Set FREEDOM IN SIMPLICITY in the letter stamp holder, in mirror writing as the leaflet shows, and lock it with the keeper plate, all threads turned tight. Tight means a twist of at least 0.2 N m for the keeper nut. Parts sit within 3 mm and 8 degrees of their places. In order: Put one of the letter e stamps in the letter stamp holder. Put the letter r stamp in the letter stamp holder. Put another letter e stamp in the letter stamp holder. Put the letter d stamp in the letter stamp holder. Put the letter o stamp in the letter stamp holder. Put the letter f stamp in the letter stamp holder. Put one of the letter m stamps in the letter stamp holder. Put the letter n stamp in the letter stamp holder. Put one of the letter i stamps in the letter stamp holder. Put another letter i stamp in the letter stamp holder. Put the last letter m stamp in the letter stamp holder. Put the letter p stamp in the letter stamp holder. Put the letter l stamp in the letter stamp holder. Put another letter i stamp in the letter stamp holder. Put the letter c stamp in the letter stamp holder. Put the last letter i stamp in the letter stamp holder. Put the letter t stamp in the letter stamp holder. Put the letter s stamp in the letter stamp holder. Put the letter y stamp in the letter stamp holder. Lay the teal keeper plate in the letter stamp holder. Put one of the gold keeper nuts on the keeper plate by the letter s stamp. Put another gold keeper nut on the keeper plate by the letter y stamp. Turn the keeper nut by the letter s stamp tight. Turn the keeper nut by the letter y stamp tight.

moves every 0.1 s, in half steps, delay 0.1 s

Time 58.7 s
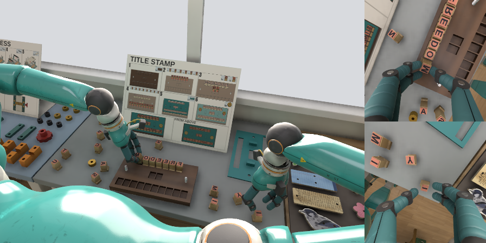C539 R555649346500600500596500529027t500477646i512522647m488522647e600581286 L465651388528596509513506401012t500516646i512485647m488487646e375581388

L504502502491500520500
L513504506487500532500
L517508506485500537500
L513508504486500529500t500499500i500501500
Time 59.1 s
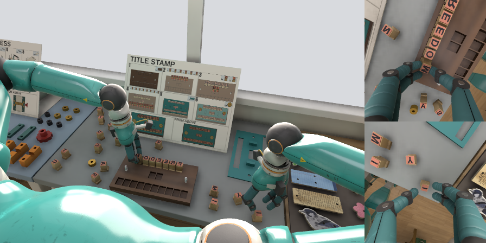C539 R555650346500600500596500529027t500477646i512522647m488522647e600581286 L466652389508600501513500401012t500516646i512485647m488487646e388580392

L506504501493500514500t500501500i500501500
L502500501t500502500i500499500m500498500
Lt500503500i500497500m500497500
Lt500503500i500496500m500496500
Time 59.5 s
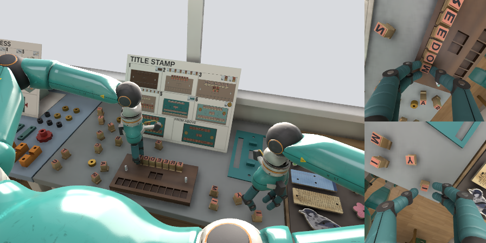C539 R555649346500600500596500529027t500477646i512522647m488522647e600581286 L467653389501600497513497401015t500517646i512485647m488486646e392580394

Li500496500
Li500498499m500497500
hold
hold
hold
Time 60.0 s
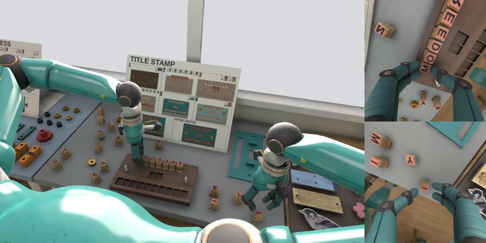C539 R555649346500600500596500529027t500477646i512522647m488522647e600581286 L467653389501600498513497401021t500520646i512481647m488482646e392580394

L502474505500492500500t500503500i500497500m500496501
L508450515500480500500
L530456543502464501500m500497500e528474498
L548478572501452503500e551486504
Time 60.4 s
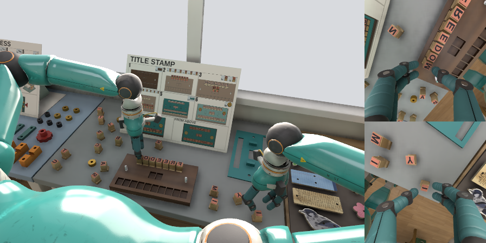C539 R555649346500600500596500529027t500477646i512522647m488522647e600581286 L470645394502600498528498404026t500522646i512479647m488479647e394577393

L556498587501448503500
L555512584504450502500
L541526564504454502500
L528532544502460501500
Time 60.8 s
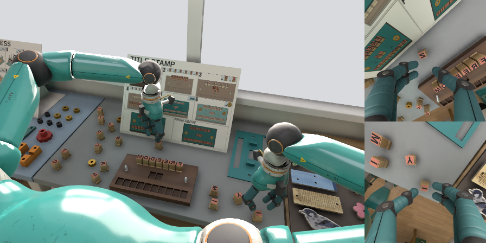C539 R555650346500600500596500529027t500477646i512522647m488522647e600581286 L480646409500600499558499418027t500523646i512478647m488478646e406578395

L516522523503476499500
L504508506
hold
hold
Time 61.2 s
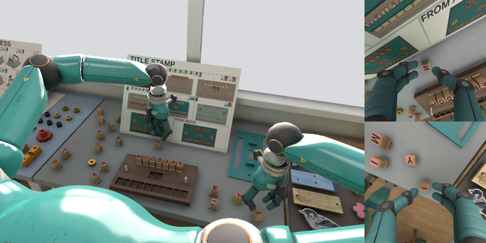C539 R555649346500600500596500529027t500477646i512522647m488522647e600581286 L483650414500600500569500428027t500523646i512478647m488478646e411581395

L502512496500506500500
L504524495500508500500
L502530496500506500500
L501528498t500499500
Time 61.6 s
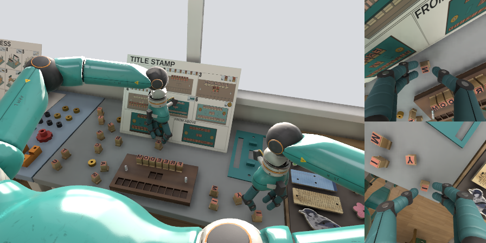C539 R555650346500600500596500529027t500477646i512522647m488522647e600581286 L483654413500600500566500425027t500523646i512478647m488478646e411583396

L500522500t500495499i500503500m500502500
L500516500t500499500i500502500m500501500
L500508500
hold
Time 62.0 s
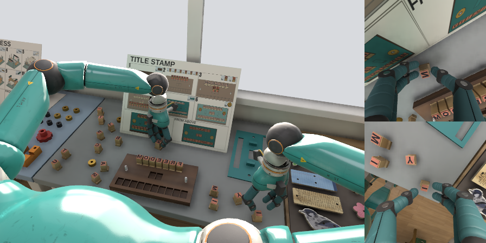C539 R555649346500600500596500529027t500477646i512522647m488522647e600581286 L483658413500600500566500425023t500520645i512480647m488479646e411585396

hold
Lt500495500i500505500m500504500
hold
Lm500504500
Lt500497499m500502500
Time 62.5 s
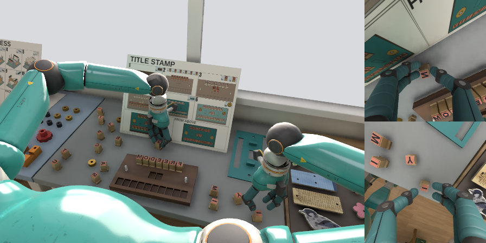C539 R555649346500600500596500529027t500477646i512522647m488522647e600581286 L483658413500600500566500425017t500517646i512484647m488482646e411585396

Lt500492497i500506498m500506498
Lt500499500i500501500m500502500
Lt500501500
Lt500503501i500498501
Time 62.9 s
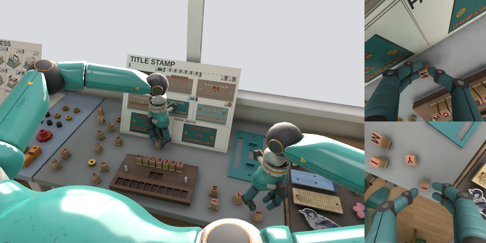C539 R555649346500600500596500529027t500477646i512522647m488522647e600581286 L483658413500600500566500425012t500515645i512487646m488484646e411585396

Lm500502500
hold
Li500499500
L500484500500494500500
L500452496501486498500t500499500e495468493
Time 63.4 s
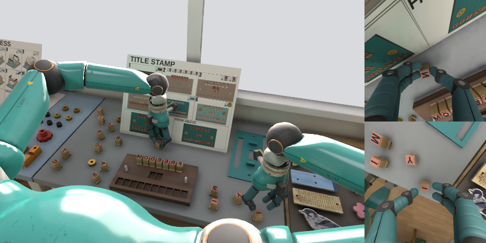C539 R555649346500600500596500529027t500477646i512522647m488522647e600581286 L483658413500600500566500425014t500517646i512486647m488485647e411585396

L498436486502470496500m500501500e485454489
L494446471502450492500
L492460461501438489500
L490470455501436489500
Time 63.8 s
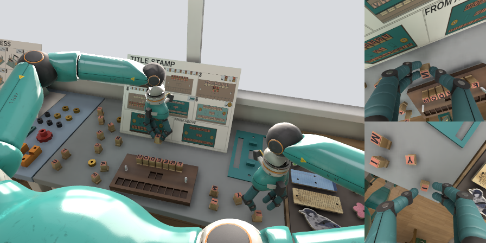C539 R555650346500600500596500529027t500477646i512522647m488522647e600581286 L482646409504600502585497447014t500517646i512485647m488485647e406576394

L491478449499434488500
L490484447497434488500
L490486447497436488500e471472486
L488490446495436487500e476470484
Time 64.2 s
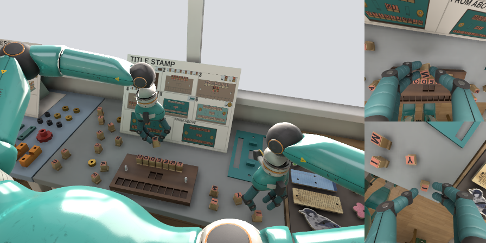C539 R555649346500600500596500529027t500477646i512522647m488522647e600581286 L480641397511599505599489494014t500517646i512485647m488485647e399570391

L488494446493434486500e474474485
L490498447492434485500t500499499e479482488
L490502447492436485500e481484489
L491506449490436484500e485484489
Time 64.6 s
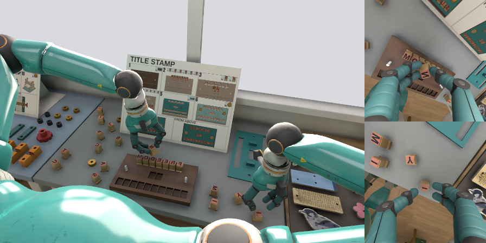C539 R555649346500600500596500529027t500477646i512522647m488522647e600581286 L478640387518598508591480536014t500516646i512485647m488485647e395566389

L491510454488436483500t500499500
L492518461487436485500
L494532475490450489500
L499546488495472493500
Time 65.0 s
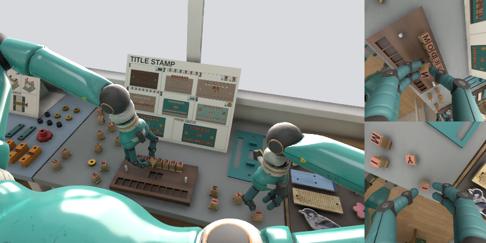C539 R555649346500600500596500529027t500477646i512522647m488522647e600581286 L476643376525596511557476579014t500516645i512485647m488485647e392564387

L499542497497488496500
L498522499
Lt500499500m500502499
hold
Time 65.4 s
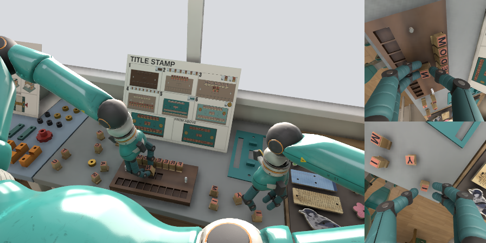C539 R555650346500600500596500529027t500477646i512522647m488522647e600581286 L476650375527596512549476584014t500516645i512485647m488485647e393567389

hold
Lm500501499
hold
L502500501500502500500
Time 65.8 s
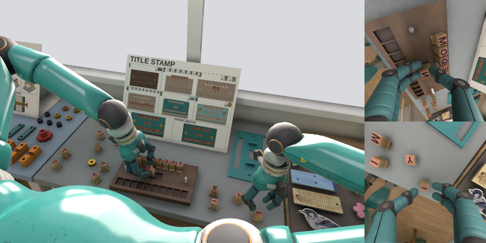C539 R555649346500600500596500529027t500477646i512522647m488522647e600581286 L476650375527596512549476584014t500516646i512485647m488485646e393567389

L502500501502506501500
L502504501502508501500
L500506500
L497506496m500501500
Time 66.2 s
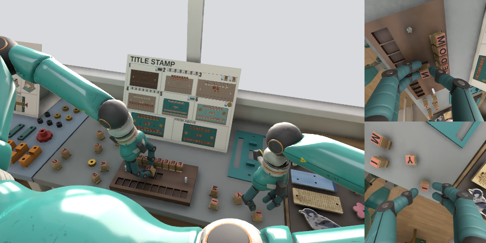C539 R555649346500600500596500529027t500477646i512522647m488522647e600581286 L476650375527596511552476582014t500516646i512485647m488485646e394567389

L494504495
L496504498497500507500t500499499e512492499
L504504502491500520500
L511504505485500531500m500502500
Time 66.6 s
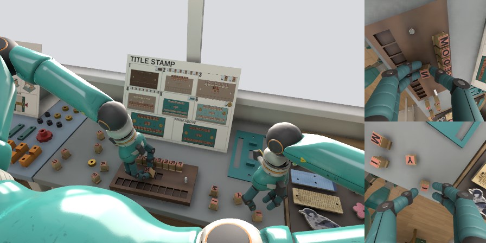C539 R555649346500600500596500529027t500477646i512522647m488522647e600581286 L475652375523597509554480582014t500516645i512485647m488485646e397566390

L517508506485500537500
L513508504488500530500t500503500i500497500m500498500
L506504501493500514500t500504500m500497500
Lt500504500i500497500m500496500
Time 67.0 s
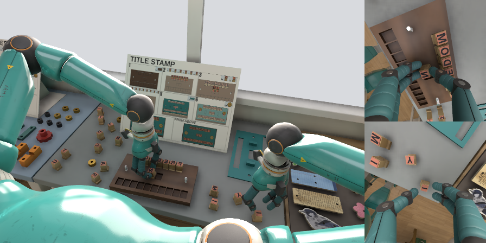C539 R555650346500600500596500529027t500477646i512522647m488522647e600581286 L478653376501600500556499583014t500516645i512485647m488485647e408567391

Lt500502500m500498500
hold
hold
R499514502 L496474505500510500500t500503500i500496500m500496500
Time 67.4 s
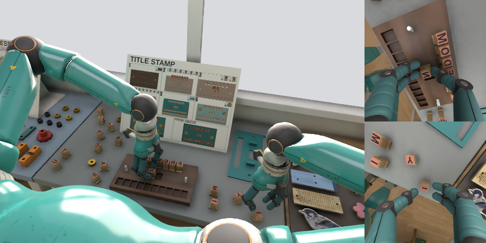C539 R555650346500600500596500529027t500477646i512522647m488522647e600581286 L478653376500600499556501583021t500520645i512482647m488482647e409567391

R497526501500498500500 L488450512500522500500
R497530501 L461454535500540500500m500497500
R500528500t500501500i500499500 L434472559500554500500
R500522500t500504499i500497499m500497499 L416484573500556500500e405514490
